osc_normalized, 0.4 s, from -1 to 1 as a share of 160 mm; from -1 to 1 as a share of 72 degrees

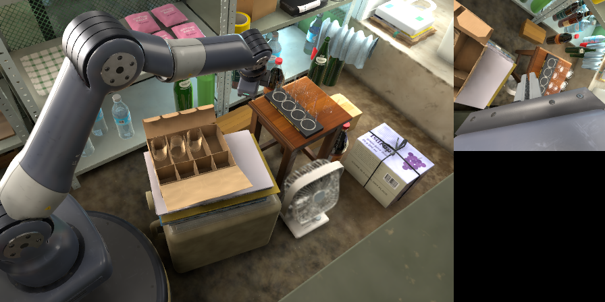R 700 26 625, 36 24 -90, 76 49 43, 5. Base. Camera 149 -454 1298, 42 43 -80, 75 -65 5

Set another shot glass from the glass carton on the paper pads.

[-0.368, 0.099, -0.069, -0.203, 0.006, 0.513, 0.86, 0.000, 0.000, 0.000]
